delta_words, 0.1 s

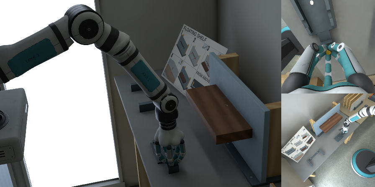R 31 955 1282, 3 100 1, 49 -1 -87, 13, tips 0 -13 146, 14 -4 146, 9 13 146, -9 12 146, -13 -4 146. Base. Camera 1002, -4 46 89, 100 9 0

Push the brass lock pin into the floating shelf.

R right 0 close 13t500509495i489504493m493490493r507489493l512504493 B500500500
